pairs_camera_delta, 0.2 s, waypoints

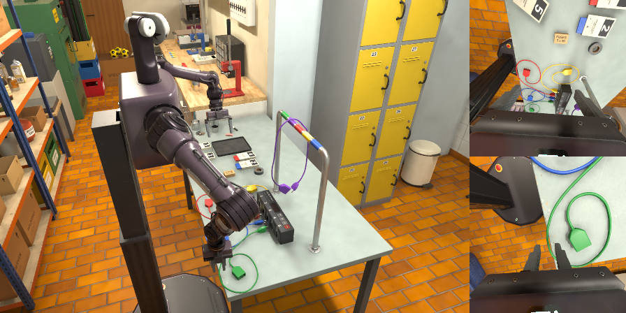R -63 441 1296, 4 85 53, 99 -12 12, 28. L -77 -123 1725, 14 97 19, 95 -19 24, 110. Base. Camera 1873, -3 -85 -53

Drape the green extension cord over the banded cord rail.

R: position x=+1 y=+18 z=+11 rotation rx=+0.0 ry=+0.0 rz=+0.0 | L: position x=+0 y=+0 z=+0 | base forward=+0 left=+0 turn_left=+0.0
